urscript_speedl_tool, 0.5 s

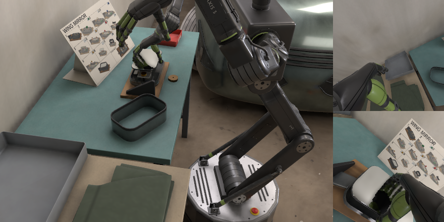R -76 880 1447, 3 100 -3, -99 4 14, 96, tips 14 -9 123, 21 117 117, 4 112 123, -13 115 117, -27 104 102. L -53 438 834, 0 100 0, 100 0 9, 96, tips 15 12 123, 21 -106 124, 4 -106 125, -13 -107 122, -28 -104 102. Base. Camera 1791, 1 63 77, 100 -1 0

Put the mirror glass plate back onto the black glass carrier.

speedl(in_tool([0.001, -0.001, 0.006, 0.00, 0.00, 0.00]), a=5) # right
rq_move(8) # right
set_thumb([0.002, 0.000, 0.000]) # right
set_index([0.000, 0.000, 0.000]) # right
set_middle([0.000, 0.000, 0.000]) # right
set_ring([0.000, 0.000, 0.000]) # right
set_little([0.000, 0.000, 0.000]) # right
speedl(in_tool([0.000, 0.000, 0.000, 0.00, 0.00, 0.00]), a=5) # left
rq_move(0) # left
set_thumb([0.000, 0.000, 0.000]) # left
set_index([0.000, 0.000, 0.000]) # left
set_middle([0.000, 0.000, 0.000]) # left
set_ring([0.000, 0.000, 0.000]) # left
set_little([0.000, 0.000, 0.000]) # left
set_base([0.000, 0.000, 0.000])
